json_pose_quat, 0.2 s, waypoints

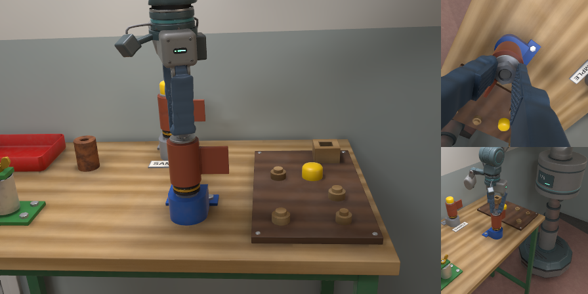R 735 194 145, 1 0 -100, 54 -84 0, 23. Camera 424 831 399, 33 -86 -39, -94 -34 -5
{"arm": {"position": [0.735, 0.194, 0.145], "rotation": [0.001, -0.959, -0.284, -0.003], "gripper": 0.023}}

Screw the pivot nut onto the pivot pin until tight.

{"arm": {"position": [0.734, 0.193, 0.145], "rotation": [0.004, -0.974, -0.225, 0.003], "gripper": 0.000}}
